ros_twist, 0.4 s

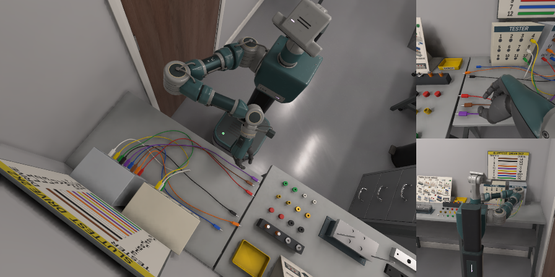R 447 94 113, 17 56 -81, 95 -31 -2, 10, tips 15 29 124, 15 64 125, 6 43 74, -10 40 66, -22 39 59. Base. Camera 704 -1 1003, -28 -11 -95, -55 84 6

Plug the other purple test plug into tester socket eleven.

twist: {linear: {x: -0.013, y: 0.091, z: -0.123}, angular: {x: 0.00, y: -0.03, z: 0.53}}
gripper: {position: 0.010}
thumb: {thumb_x: 0.000, thumb_y: 0.000, thumb_z: 0.000}
index: {index_x: 0.000, index_y: 0.000, index_z: 0.000}
middle: {middle_x: 0.000, middle_y: 0.000, middle_z: 0.000}
ring: {ring_x: 0.000, ring_y: 0.000, ring_z: 0.000}
little: {little_x: 0.000, little_y: 0.000, little_z: 0.000}
cmd_vel: {linear: {x: 0.000, y: 0.000}, angular: {z: 0.000}}
